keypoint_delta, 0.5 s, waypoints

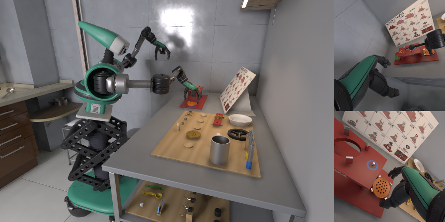R 177 385 1287, -1 100 1, 96 1 -28, 79, tips 15 0 124, 24 93 126, 7 94 125, -10 40 66, -21 40 59. L -35 118 1490, 6 100 1, -98 6 -20, 79, tips 15 0 124, 23 -94 125, 6 -94 125, -10 -40 66, -22 -39 59. Base. Camera 447, 0 35 94, 100 0 0

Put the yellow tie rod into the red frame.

R442365364499503477516497524t500500500i500501500m500501500r500500500l500499501 L500500499495500500504499502i500500500m500500500r500500500l500500500 B500500500
